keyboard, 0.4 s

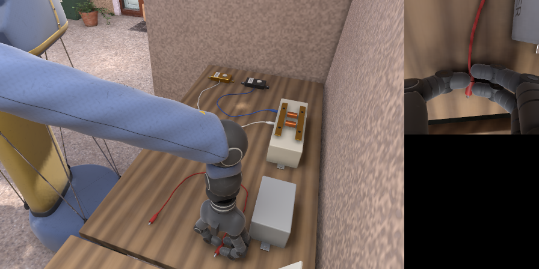R 59 702 385, 4 100 -3, 89 -5 -46, 0, tips 0 -13 156, 15 8 158, -15 11 158. Camera 707, 1 63 77, 100 -1 0

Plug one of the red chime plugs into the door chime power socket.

> a21 r23 w53 k6 q11 l8 x1 thumb 0 -1 3 index 0 1 2 middle 0 1 1
